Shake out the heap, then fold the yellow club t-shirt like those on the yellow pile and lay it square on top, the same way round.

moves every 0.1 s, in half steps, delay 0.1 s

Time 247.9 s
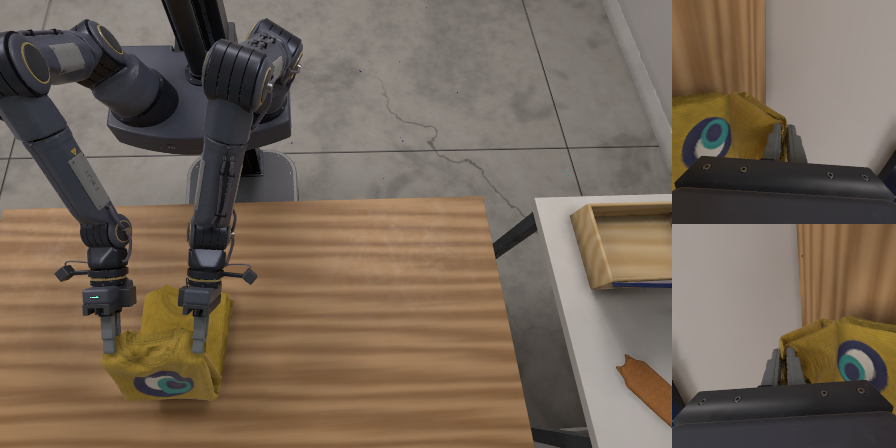C568 R403721271504540408500592540008e385631365 L445721271492540409500408460008e470635368

R500518534 L500516534497500499500
R500522534497500499500 L500520534
R499520532497500499500 L501522531498500501500
R499524532497500499500 L500524530
R500526530 L500526530497500499500
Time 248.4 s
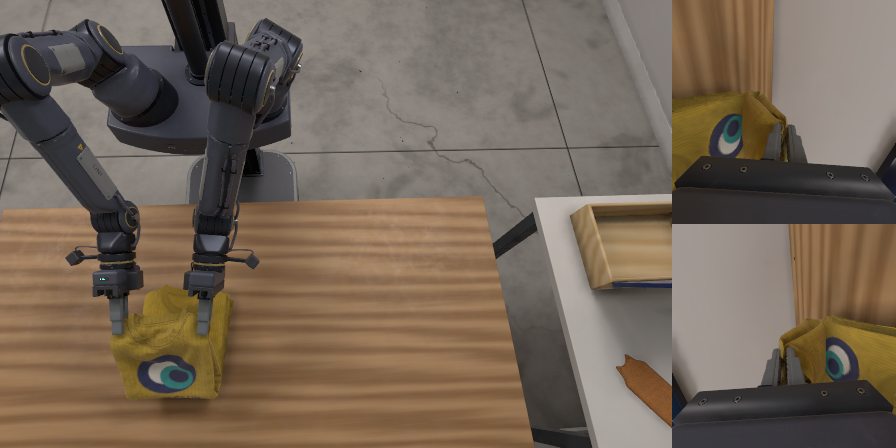C568 R403726280504538408500593538008e385632364 L445726280492538408500407462008e471635367

R501526527498500501500 L499526528
R500524525498500501500 L500524525497500499500
R499518519497500499500 L500518521498500501500
R500510512e511512492 L500512513
R501504506e510506497
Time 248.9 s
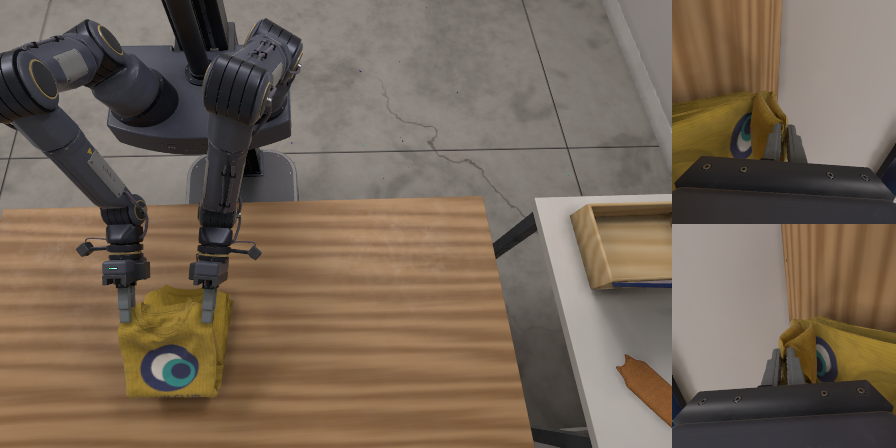C568 R403733287504536407500593536008e387636360 L445733287492536407500407464008e469639364

hold
hold
L499498503
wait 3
R499502507 L501502506
R500506512498500501500 L501506511
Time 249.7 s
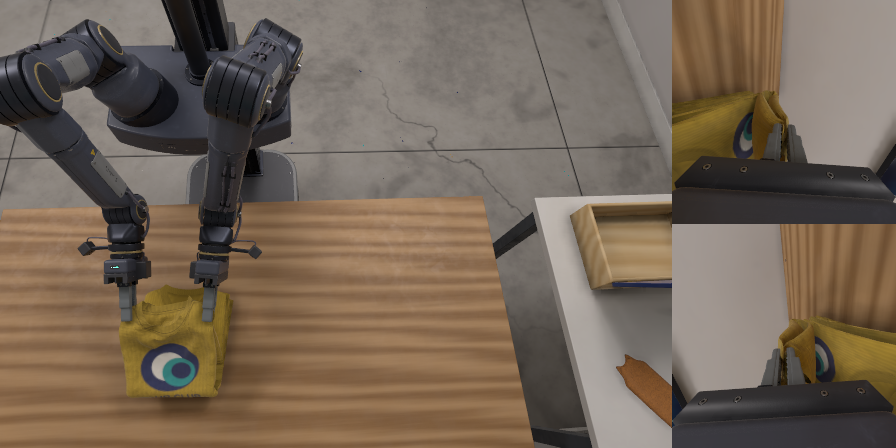C568 R403733287504536407500593536008e388637360 L445733287492536407500407464008e469640364

R501514518 L501512518497500499500
R501518522497500499500e538516495 L500516521496500500500
R500520525497500499500e556518499 L501520522496500500500
R502520524496500500500e578524505 L502522524
R501520522e563526502 L501522522497500499500
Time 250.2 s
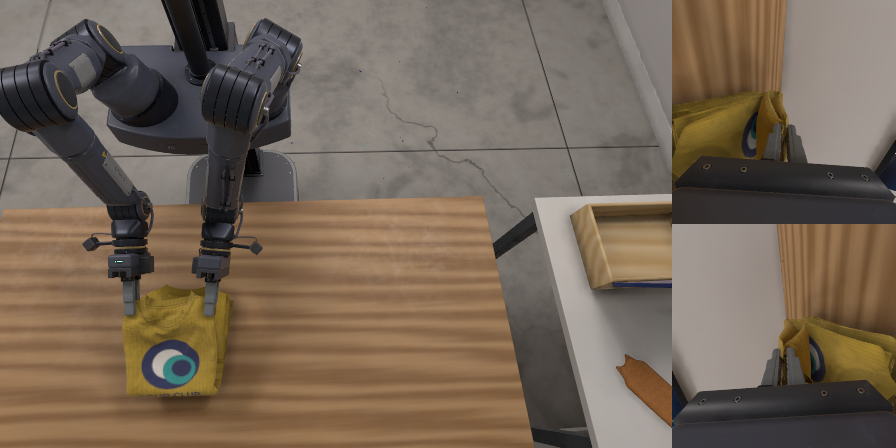C568 R403737292505535406500594535008e394640359 L445737291492534406500406466008e468643362

R501520522496500500500e538528495 L500522521496500500500
R499520519 L501520518
R498522517496500500500 L500522516497500499500
R499520514 L499520514
R500522513 L500520512496500500500
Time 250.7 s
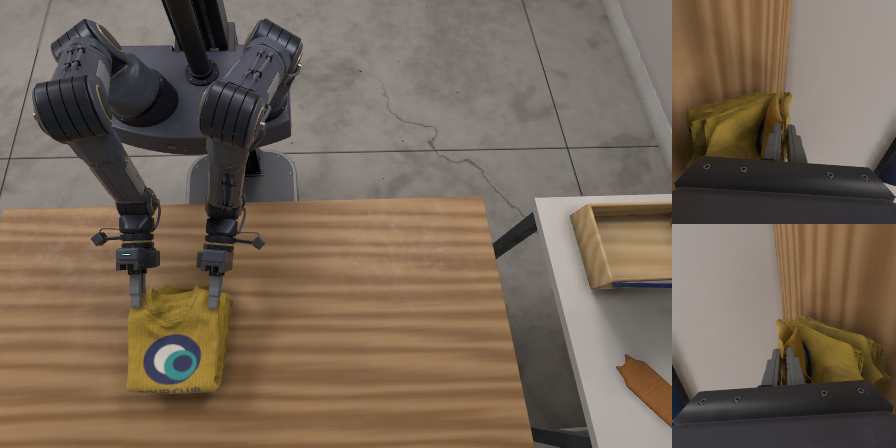C568 R403743297504531405500595531008e404647358 L445743296492532405500405468008e466649359

R500522513497500499500 L500520512e501528486
R500520512 L501522511
R501520511497500499500 L500520509498500501500
R500520509 L500520509
R499520507496500502500 L500520509497500499500
